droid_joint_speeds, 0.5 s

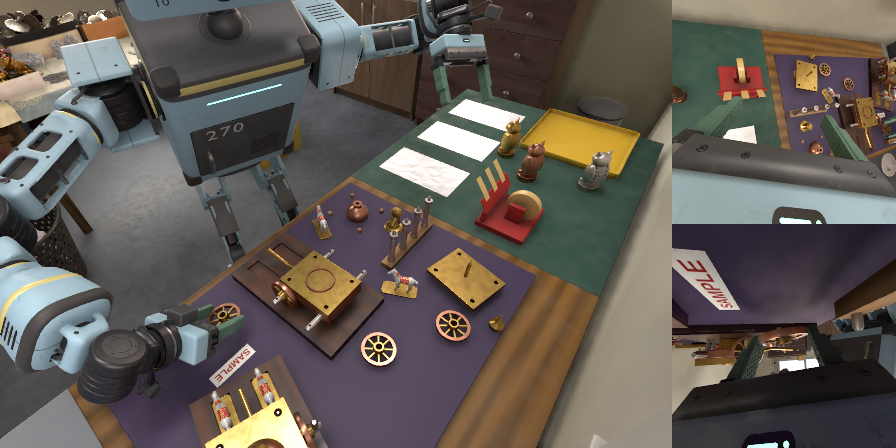R joints 110 49 -94 76 140 -83 68, 505 -225 815, -40 70 -59, -81 -57 -13, 63. L joints 16 83 48 132 -90 80 -140, 440 390 1047, 64 -17 -75, -6 -98 18, 110. Torso joints 340. Base. Camera 929 -213 1399, -62 35 -70, 52 86 -3

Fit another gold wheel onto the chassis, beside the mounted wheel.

[0.04, -0.02, 0.14, 0.03, -0.11, -0.03, -0.55, 0.51, 0.00, 0.00, 0.00, 0.00, 0.00, 0.00, 0.00, 0.00, 0.000, 0.000, 0.000, 0.000]
